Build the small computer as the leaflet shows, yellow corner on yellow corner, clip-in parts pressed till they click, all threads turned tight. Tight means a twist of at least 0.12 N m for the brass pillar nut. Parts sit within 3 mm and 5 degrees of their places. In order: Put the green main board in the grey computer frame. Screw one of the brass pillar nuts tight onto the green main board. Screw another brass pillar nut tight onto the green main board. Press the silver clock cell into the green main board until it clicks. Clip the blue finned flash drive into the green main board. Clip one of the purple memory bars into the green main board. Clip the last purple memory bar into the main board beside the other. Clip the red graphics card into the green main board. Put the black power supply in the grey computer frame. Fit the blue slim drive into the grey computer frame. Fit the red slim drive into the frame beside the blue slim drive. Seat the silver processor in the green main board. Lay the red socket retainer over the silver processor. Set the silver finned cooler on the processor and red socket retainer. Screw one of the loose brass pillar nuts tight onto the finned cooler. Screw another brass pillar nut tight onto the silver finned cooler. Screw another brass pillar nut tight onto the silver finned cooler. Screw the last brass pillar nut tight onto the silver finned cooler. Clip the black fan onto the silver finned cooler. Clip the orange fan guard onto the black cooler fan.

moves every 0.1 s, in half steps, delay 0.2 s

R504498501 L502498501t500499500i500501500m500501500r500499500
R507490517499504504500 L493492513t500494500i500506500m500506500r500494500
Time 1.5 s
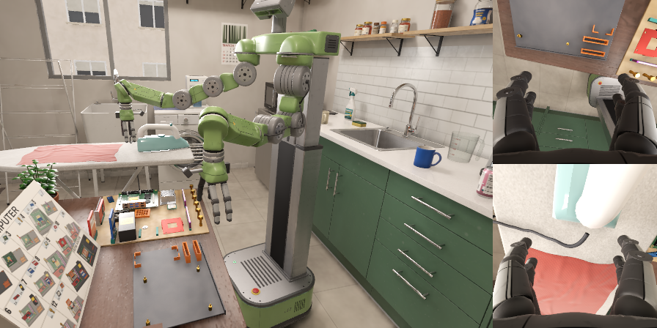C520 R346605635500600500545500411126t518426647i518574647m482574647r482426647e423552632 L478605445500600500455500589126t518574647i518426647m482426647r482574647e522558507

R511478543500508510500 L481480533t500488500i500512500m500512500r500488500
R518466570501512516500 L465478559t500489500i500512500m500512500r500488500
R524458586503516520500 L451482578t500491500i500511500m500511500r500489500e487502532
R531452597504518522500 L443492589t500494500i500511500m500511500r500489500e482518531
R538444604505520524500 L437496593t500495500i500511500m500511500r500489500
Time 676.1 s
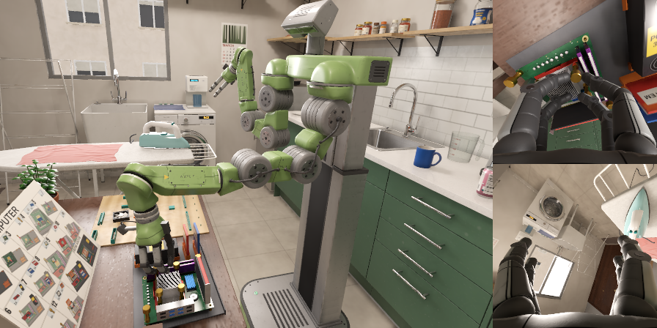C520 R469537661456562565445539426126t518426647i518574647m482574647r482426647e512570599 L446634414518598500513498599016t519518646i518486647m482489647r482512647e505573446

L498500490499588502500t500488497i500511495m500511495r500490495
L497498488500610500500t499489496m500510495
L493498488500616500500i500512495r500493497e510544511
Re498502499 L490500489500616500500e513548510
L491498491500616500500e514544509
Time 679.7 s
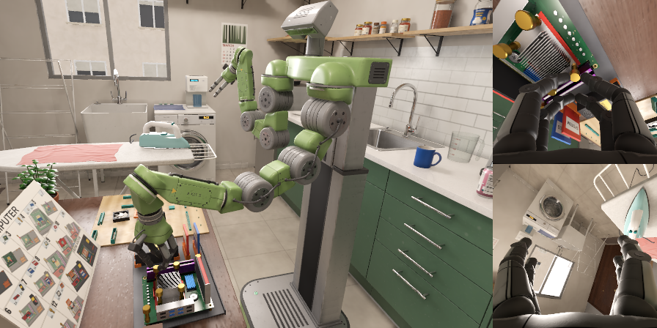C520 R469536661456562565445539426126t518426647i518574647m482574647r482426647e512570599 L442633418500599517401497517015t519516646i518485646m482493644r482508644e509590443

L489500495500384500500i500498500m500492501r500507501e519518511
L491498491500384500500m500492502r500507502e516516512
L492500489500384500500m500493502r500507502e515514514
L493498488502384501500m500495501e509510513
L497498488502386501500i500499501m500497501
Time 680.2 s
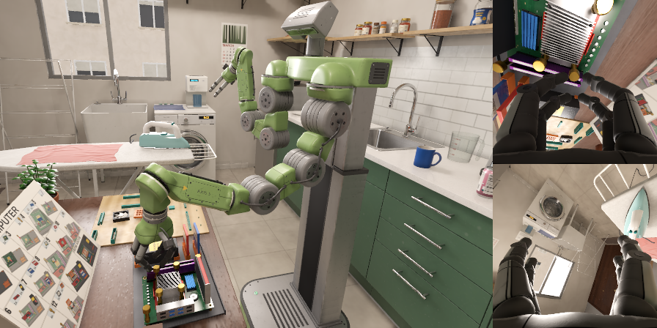C520 R469536661456562565445539426126t518426647i518574647m482574647r482426647e512570600 L439633417485598509436497424021t519519646i518482646m482485645r482515646e513594447

L500498487500386500500
L502500486500384500500r500501500
L505500485500384500500
L509498486500384500500
L511498490500384500500
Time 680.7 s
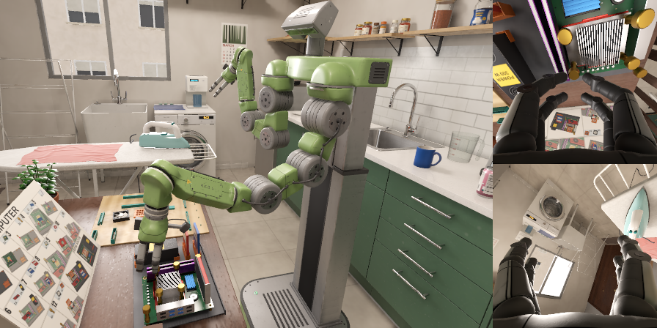C520 R469537661456562565445539426126t518426647i518574647m482574647r482426647e512570600 L438633413484598492533498406022t519519646i518481647m482481647r482519646e514594450

L513500491500384500500
L515498492500384500500
L515498496500384500500e481472498
L516498499500386500500e478474494
L517500501500384500500
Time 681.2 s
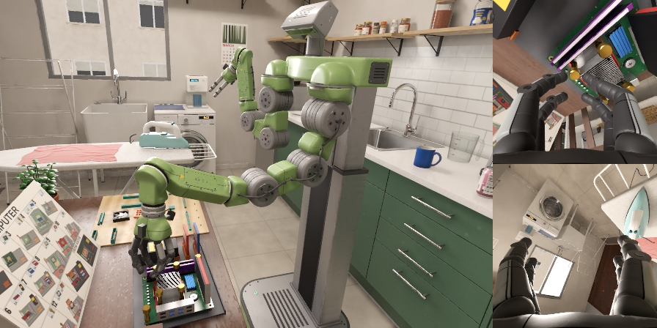C520 R469537661456562565445539426126t518426647i518574647m482574647r482426647e512570600 L441633410499598483598498480022t519519646i518481647m482481647r482519646e510587451

L516498503500384500500
L514498507500384500500
L513498511499384502500
L510498511499384502500
L507500512502392501500
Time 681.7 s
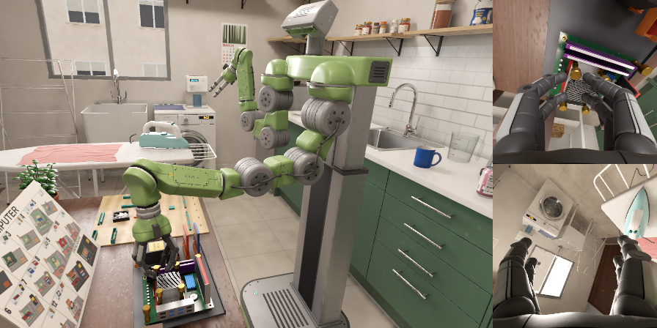C520 R469537661456562565445539426126t518426647i518574647m482574647r482426647e512570599 L445633411513598489574498567022t519519646i518481647m482481647r482519646e507579449

L505504507502430501500
L504508502500472500500
L503508499
L502502501
hold
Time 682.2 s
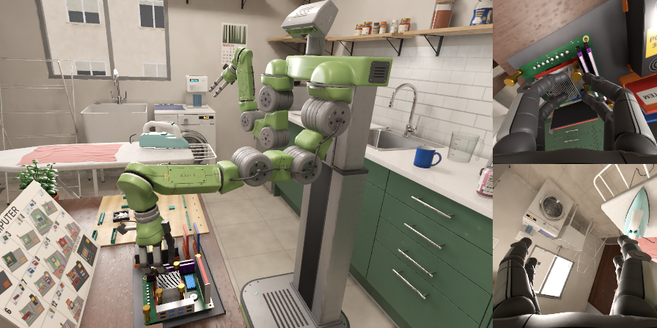C520 R469537661456562565445539426126t518426647i518574647m482574647r482426647e512570599 L446634414517599500511498599022t519519646i518481647m482481647r482519646e505571446

Lr500501501
hold
hold
Lr500502501
L503502499
hold
Lr500503501
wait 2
Lt500496500i500506500m500505500r500496500
L504500500500502500500
Lt500496500i500506500m500505500r500495500
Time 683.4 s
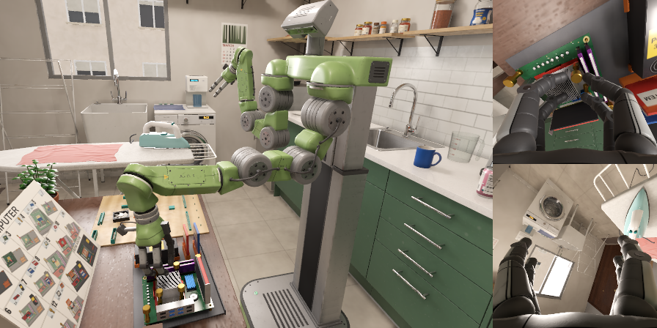C520 R469537661456562565445539426126t518426647i518574647m482574647r482426647e512570599 L446634414517598500511498599021t519518646i518482647m482481647r482518647e505572446

L503500499499504502500t500501500i500505500m500505500r500496500
Lt500498499i500504498m500503499r500498499
L501498498500510500500t500494498i500509496m500507497r500494497
L501498494500548500500t500490496i500513494m500510495r500490495e498518504
L496498489500590500500t500490496m500510495r500490496
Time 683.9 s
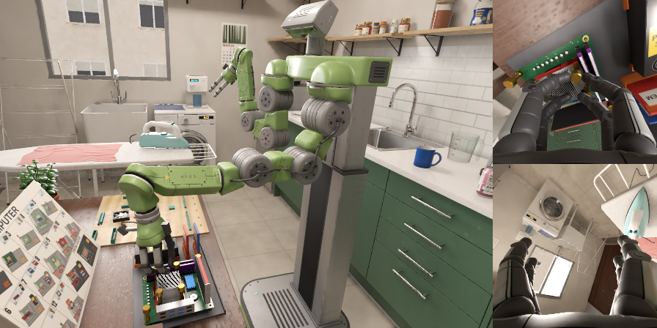C520 R469536661456562565445539426126t518426647i518574647m482574647r482426647e512570599 L446635413517599499515498599014t519517647i518487647m482489646r482511645e505572446

L494498488500610500500t500490496i500513494m500507497
Re499500497 L492498489500614500500i500513495e510546511
Re500500496 L491498491500616500500e515550511
L490498493500616500500
L488498497500616500500
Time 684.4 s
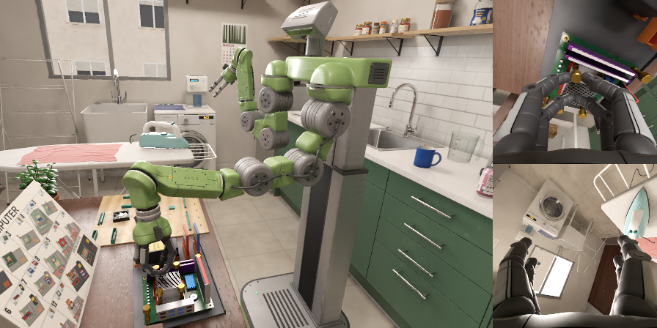C520 R469536661456562565445539426126t518426647i518574647m482574647r482426647e512570599 L444635411510599486588498548013t519516646i518487646m482494643r482506643e508583449

L489498499500616500500
L490498502500616500500
L491498505500616500500
L492498507500616500500
L494498508500616500500
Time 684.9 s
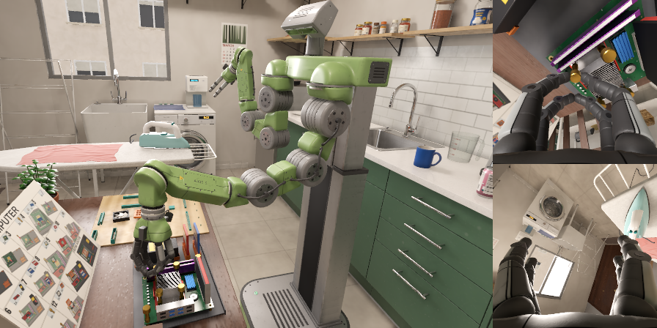C520 R469537661456562565445539426126t518426647i518574647m482574647r482426647e512570599 L440635411493599484586498449013t519515646i518486647m482494643r482506643e513591451

L496498509500616500500
L499498511500616500500
L501498512500616500500e502510487
Re497502501 L503498512500616500500e494508484
L507498512500616500500
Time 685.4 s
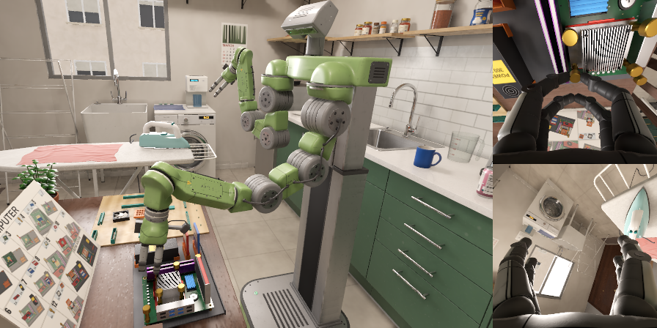C520 R469537661456562565445539426126t518426647i518574647m482574647r482426647e512570600 L438634415483598497501497400013t519514646i518486647m482494643r482506643e515595449

L511498510500616500500
L512498508500616500500
L514498507500616500500
L516498503500616500500
L515498501500616500500t500492497i501516493
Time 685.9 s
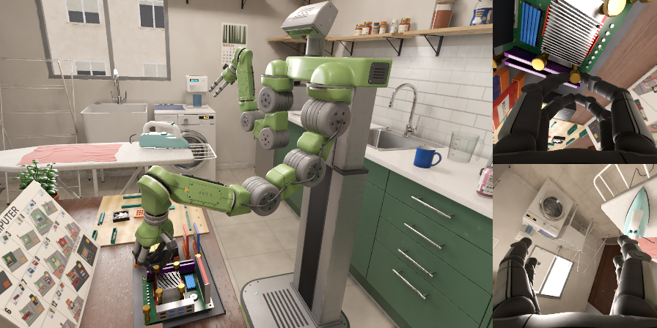C520 R469537661456562565445539426126t518426647i518574647m482574647r482426647e512570600 L440635418488598513414497448013t519514646i518486647m482494643r482506643e512594445

L517498497500616500500
L516498494500608500500
L510498494500570500500
hold
L502496496498506499500
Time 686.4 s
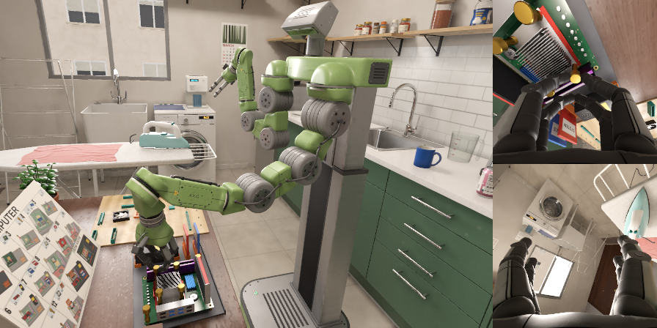C520 R469537661456562565445539426126t518426647i518574647m482574647r482426647e512570600 L444635418503598517407497536012t519515646i518486647m482494643r482506643e508591443

hold
L501498498
L501496498500498500500t500494498i500511496m500504499r500496499
L501492498t500498500i500504499m500501500r500499500
L501486498500490500500t500501500i500499500m500499500r500501500
L496486500500450500500t500501500i500499500r500501500
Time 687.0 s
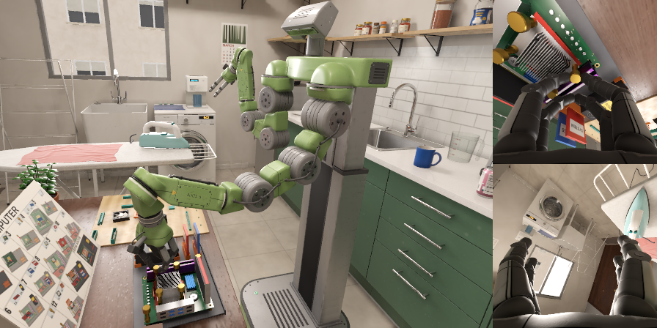C520 R469537661456562565445539426126t518426647i518574647m482574647r482426647e512570600 L444635418504599517408497538013t519515646i518486647m482494644r482506644e507590443

L490492502502410501500t500502499i500498499m500498499r500502499
L488498501502388501500t500503500i500498500m500497500r500503500e519516507
L488500497500384500500i500497500m500497500r500503500e520518509
L489500495500384500500t500501500i500498500e519516511
L490500493500384500500i500498500m500494502r500506502e515514514
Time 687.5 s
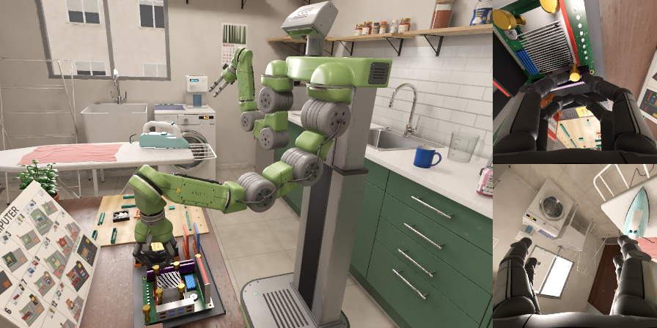C520 R469537661456562565445539426126t518426647i518574647m482574647r482426647e512570600 L441633418493598516403497476019t519518646i518483647m482491643r482509643e511592444

L492500489500384500500m500493502r500507502e514512513
L494498488502386501500m500493502r500507502e507510512
L497498488502386501500e505506513
L500500487500384500500m500497501r500503501e504500515
L501498485500384500500
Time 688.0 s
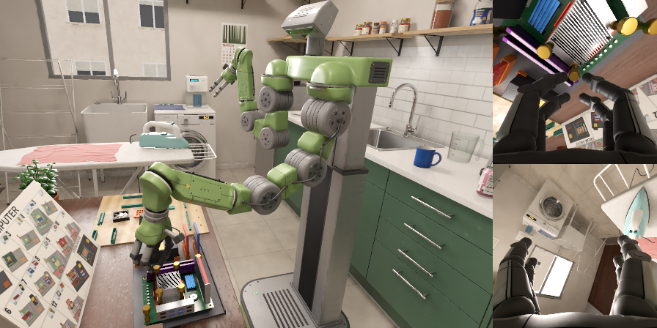C520 R469537661456562565445539426126t518426647i518574647m482574647r482426647e512570600 L438633415483598503471498404021t519518646i518481647m482483646r482517646e514595448

L505498485500384500500
L509500486500384500500t500501500
L511498490500384500500
L513498491500384500500
L515498492500384500500
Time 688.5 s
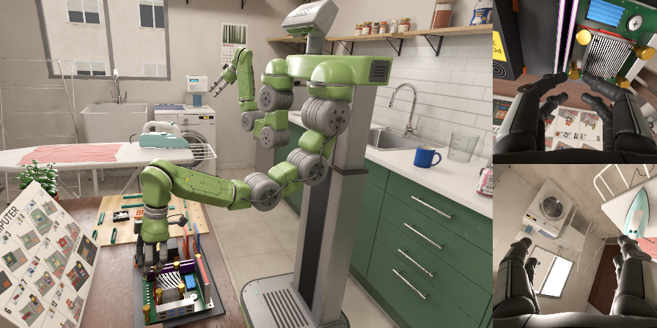C520 R469537661456562565445539426126t518426647i518574647m482574647r482426647e512570599 L439633411489598487568498427022t519519646i518481647m482481646r482519646e513592451

L516498494500384500500
L516498499500384500500
L517498501500384500500
L515498505500384500500
Re497500501 L514500507500384500500e482464487
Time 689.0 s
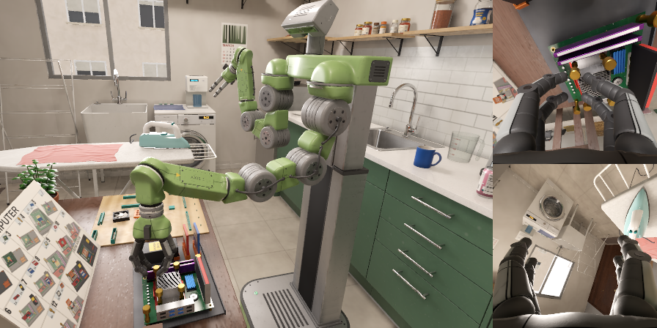C520 R469537661456562565445539426126t518426647i518574647m482574647r482426647e512570599 L443633410506599484598498521022t519519646i518481647m482481646r482519646e509582450

L514498509500384500500
L510498511500384500500
Re497500501 L507498512500392500500e492466485
L505506509500430500500e495494491
L504510502
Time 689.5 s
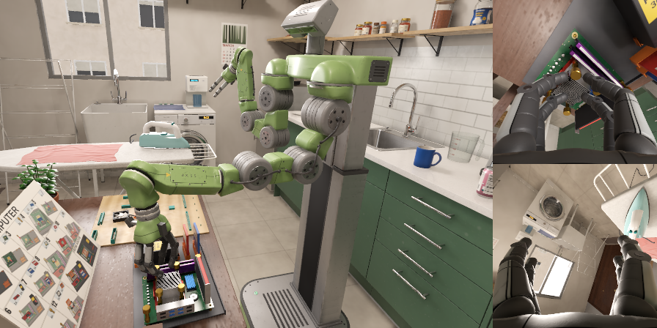C520 R469537661456562565445539426126t518426647i518574647m482574647r482426647e511570600 L446633413517598497532498595022t519519646i518481647m482481646r482519646e505573447

L503508499
hold
L504502500499500502500r500502501
hold
hold
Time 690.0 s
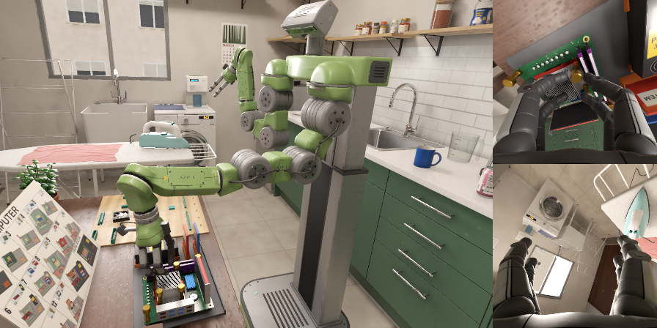C520 R469537661456562565445539426126t518426647i518574647m482574647r482426647e511570600 L446634414518598500511498599022t519519646i518481647m482481646r482518646e505574446

L503500499t500498501i500504500m500502501r500499501
L503500499500502500500t500496501i500506500m500504501r500497501
L503500499500504500500t500496500m500505500r500496500
L503500499500504500500t500499500i500506500m500506500r500495500
L503500499500504500500t500497499i500503499m500503499r500498499
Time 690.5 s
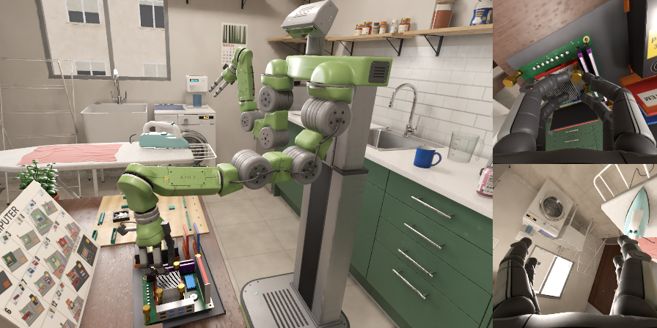C520 R469537661456562565445539426126t518426647i518574647m482574647r482426647e511570600 L446634414517599500512498599016t519517647i518485647m482484647r482515647e505574446

L503498499500510500500t500493498i500507497m500507497r500494498
L501500494500548500500t500489496i500512494m500510495r500490495
L499498488500588500500t500489496i500514494m500511495r500489496
L495498487500610500500
Re499500497 L492498489500614500500m500505498r500495498e512548512
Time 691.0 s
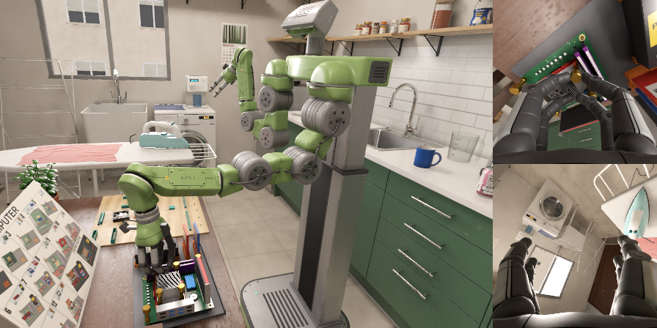C520 R469537661456562565445539426126t518426647i518574647m482574647r482426647e511570600 L446634412516599495544498590013t519516647i518487646m482494643r482507643e506577447

L491498491500616500500
L490498493500616500500
L489498495500616500500
L489498499500616500500
L488498501499616502500
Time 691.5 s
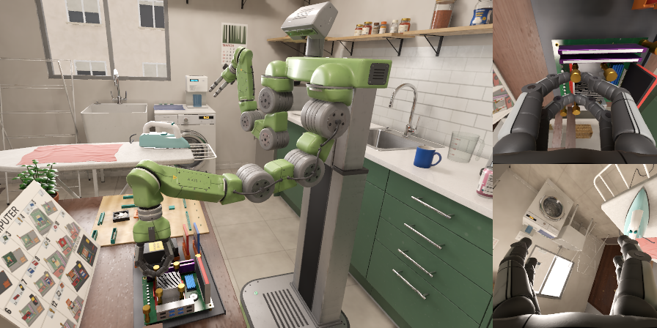C520 R469537661456562565445539426126t518426647i518574647m482574647r482426647e512570600 L442634410504599483600498509013t519515647i518486647m482494644r482506644e510588450

L489498504499616502500
L492498507500616500500
L494498508500616500500
L495498511500616500500
L498498513500616500500
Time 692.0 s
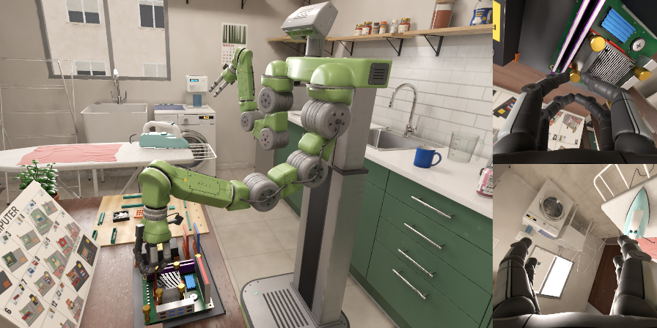C520 R469537661456562565445539426126t518426647i518574647m482574647r482426647e512570600 L438634412487598488559498419013t519514647i518486647m482494644r482506644e514595450

L501498512500616500500
Re499500497 L503498512500616500500t499493497e494506484
L507498512500616500500
L510498511500616500500
L512498508500616500500
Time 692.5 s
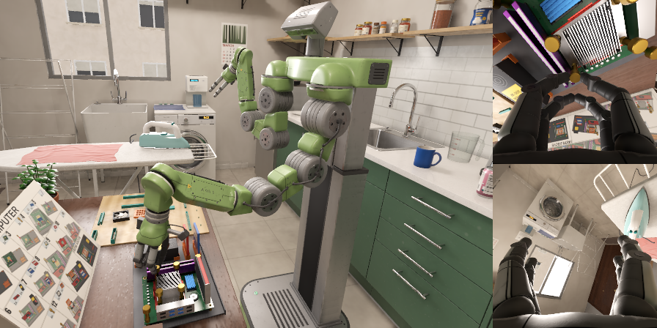C520 R469536661456562565445539426126t518426647i518574647m482574647r482426647e512570600 L438634416483598504461497408013t518514646i518486647m482494644r482506644e514596447

L513498506500616500500i501516493
L516498503500616500500i500515494
L517498501500616500500
L516498499500616500500
L515498496500610500500
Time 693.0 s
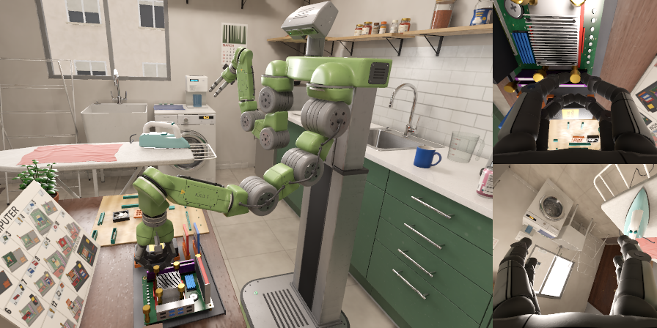C520 R469537661456562565445539426126t518426647i518574647m482574647r482426647e512570600 L442635419495598517401497487013t518515646i518486647m482494644r482506644e510593444

L511496496500570500500
L506498496500528500500
hold
L501496498
hold
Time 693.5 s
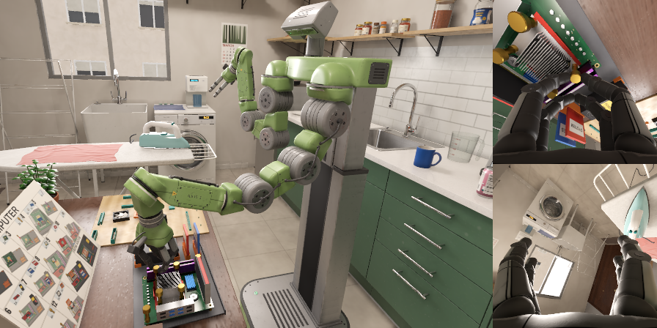C520 R469537661456562565445539426126t518426647i518574647m482574647r482426647e512570600 L444635418504598517408497538013t518515647i518487647m482494644r482506644e508591443

L501496498t500495498i500509497m500503499r500497499
L501490498500498500500t500499500i500502500m500501500r500499500
L500486500500480500500t500501500i500499500m500499500r500501500
L495488502500442500500t500501500i500499500m500498500r500502500
L492494503500408500500t500502500i500498499m500498500r500502500
Re499500497 L488498501500392500500t500503500m500497500r500503500e515518505
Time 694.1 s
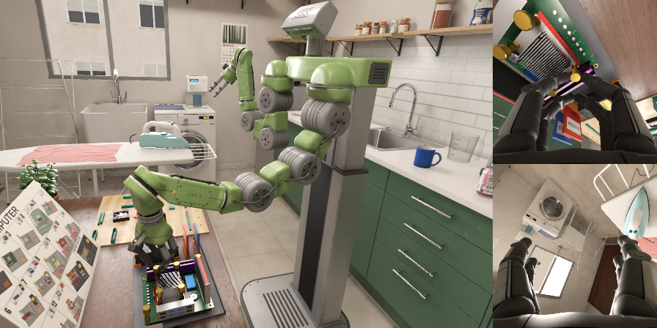C520 R469536661456562565445539426126t518426647i518574647m482574647r482426647e512570600 L443633418501598517402497521015t518516647i518485647m482492644r482508644e508590443

L487500498500390500500i500497500m500497500r500503500
L489500495502390501500i500497500m500493501r500507501
L491498491502390501500m500493502r500508502
L492498489500390500500m500493502r500507502
L494498490500392500500r500505502
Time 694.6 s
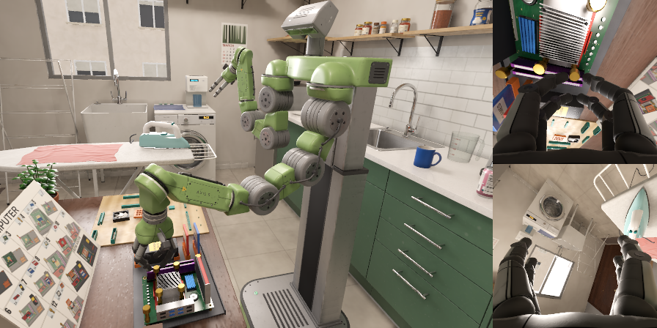C520 R469537661456562565445539426126t518426647i518574647m482574647r482426647e512570599 L439633417486598511428497431021t518519647i518482647m482486645r482514645e513594446

L497500488500392500500m500497501
L500500487500390500500
L502500487500390500500
L504498487500390500500e497498510
L507498486500390500500e492496507
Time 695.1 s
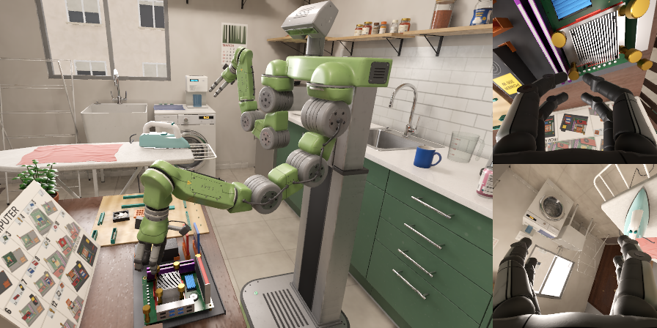C520 R469537661456562565445539426126t518426647i518574647m482574647r482426647e512570599 L438633414483598496508498400022t518519647i518481647m482482646r482519647e514594449

L510498489500390500500
L511498490500392500500
L512502493500408500500
L509506495499446502500
L504510500
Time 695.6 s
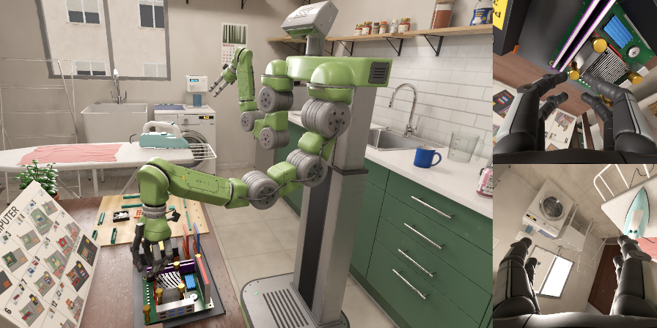C520 R469537661456562565445539426126t518426647i518574647m482574647r482426647e512570600 L440633410495599484590498456022t518519647i518481647m482481646r482519647e512591451

hold
hold
hold
L503500499t500498500i500502500m500501500r500498500
L501502498500502500500t500495500i500505500m500505500r500495500
L501502498500504500500i500505500r500495500
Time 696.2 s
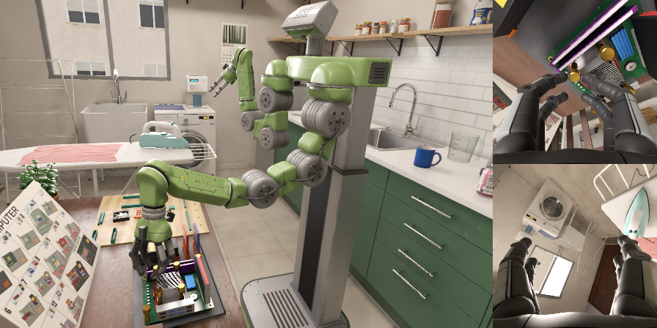C520 R469537661456562565445539426126t518426647i518574647m482574647r482426647e512570600 L440634410495598483593498464021t518519647i518481647m482481646r482519647e512591451

Lt500495500i500505500m500505500r500495500
L502498501500502500500t500499500i500501500m500505500r500495500
L502498501500510500500t500496499i500506498m500503499r500496499
L498500504500544500500t500493497i500511496m500507497r500492497
L495500506500580500500t500490496i500515494m500510495r500489495
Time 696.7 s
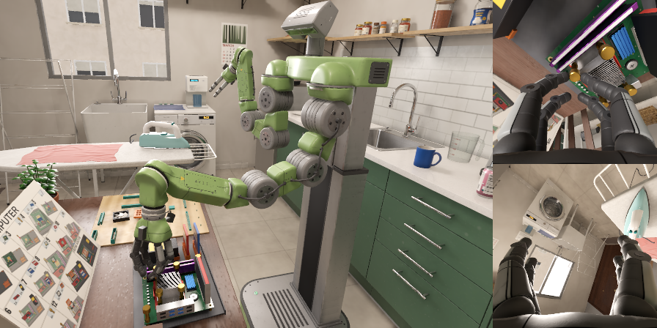C520 R469537661456562565445539426126t518426647i518574647m482574647r482426647e512570600 L440634410495598483591498460015t518515647i518484647m482488646r482511647e512591451

L494498508500600500500r500491495
L494498508500604500500t500490496i500516494m500507497r500493497
L496500509500606500500
L499498511500606500500
L501500512500606500500
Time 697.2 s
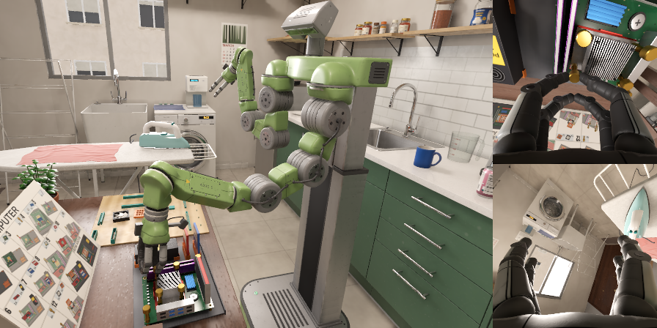C520 R469537661456562565445539426126t518426647i518574647m482574647r482426647e512570600 L438635413485598492532498405012t519513646i518485647m482493644r482506644e514595450

L503500512500606500500
Re499500497 L506498512502606501500e492504485
L508498511502606501500
L511498510500606500500
L513498506499598502500
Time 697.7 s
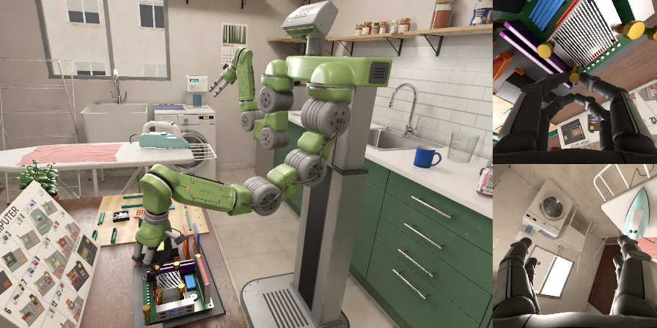C520 R469537661456562565445539426126t518426647i518574647m482574647r482426647e512570599 L438635417485598508442498419012t519513646i518485647m482493644r482506644e513595446

L510498503499562502500
L506498501500524500500
Lt499492497i501514494m500504498r500496498
Lt499495498i501510496m500501500r500499500
Lt499496499i501508497m500499501r500501501
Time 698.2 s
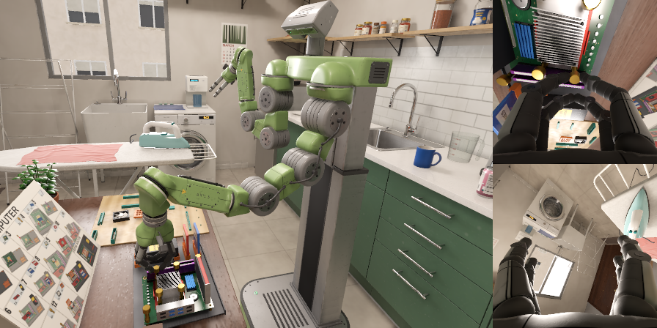C520 R469536661456562565445539426126t518426647i518574647m482574647r482426647e512570599 L440635418490598514412497453013t519514647i518485647m482493644r482506644e512594445

Lt500495498i501509496
L502500501500502500500t500490496i501515494m500507497r500494497
Lt500485494i501522490m500513494r500487493
L502500501500502500500t499488495i502518492m500510495r500490495
L502500501500502500500i502518492
L502500501500510500500t499486494i502522490m500512494r500488494
L504500502500522500500t500483492i502525487m500515492r500484491
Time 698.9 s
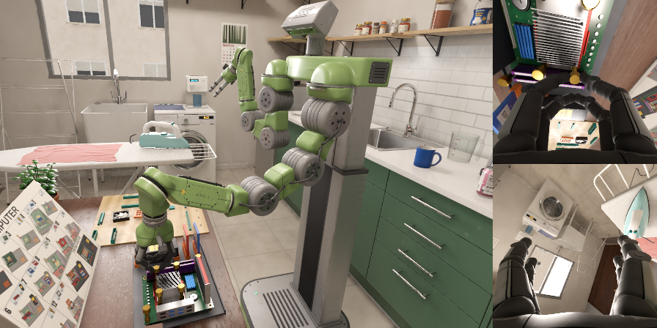C520 R469536661456562565445539426126t518426647i518574647m482574647r482426647e512570599 L440635418490598514411498455012t519513647i518486647m482494644r482506644e512594445

L505500503500532500500t500481491i502529485m500518490r500481489
L505500503502534501500t499479489i502532482m500521487r500478487
L505500503500534500500t499477488i502534480m500524485r500476485
L506500501500534500500t499476487i502536479m500525484r500475484
L506500501500534500500i502536479
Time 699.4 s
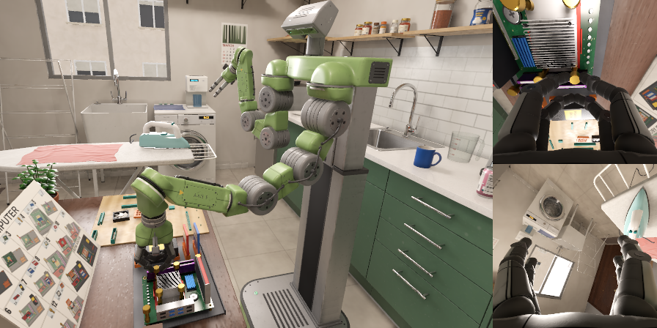C520 R469536661456562565445539426126t518426647i518574647m482574647r482426647e512570599 L441635418494598516402497478010t519512646i518486647m482495643r482505643e510593444

L506500501500534500500i502536479
L506500501500534500500i502535479
L508500502500536500500i502535479
L508500502500536500500i502536479
L506500501500534500500i502535479
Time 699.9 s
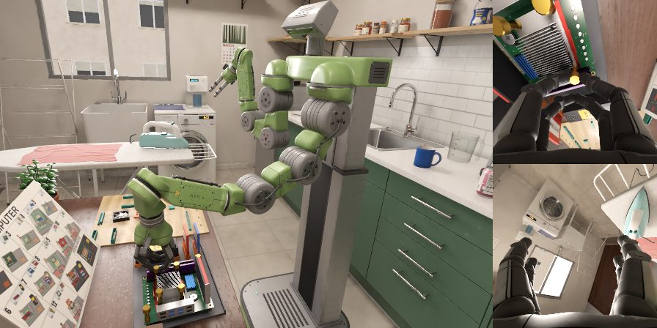C520 R469537661456562565445539426126t518426647i518574647m482574647r482426647e512570599 L442635418499599517400498508010t519513646i518486646m482495643r482505643e509592443

L507498499500534500500i503536479
L507498499502534501500i503536479
L507500499500528500500i503535479
L506500501500514500500i503536479
Li503535479
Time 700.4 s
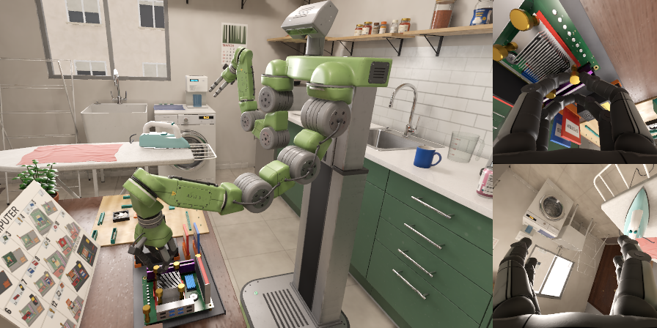C520 R469536661456562565445539426126t518426647i518574647m482574647r482426647e512570599 L443635418504598517407497536010t520512646i518487646m482495643r482505643e507590443

Li503534479
Li503534479
Lt498476488i503534480
Li504534480
Li504534480
Li504534480
L504496502500500500500i504534480
Li504533480
Lt499476487i504533480
Li504533480
Lt500485494i503521490m500516492r500484492
Lt500497499i501504499m500503499r500497499
Lt500501500i500499500m500499500r500501500
L503498504t500501500i500499500m500498500r500502500
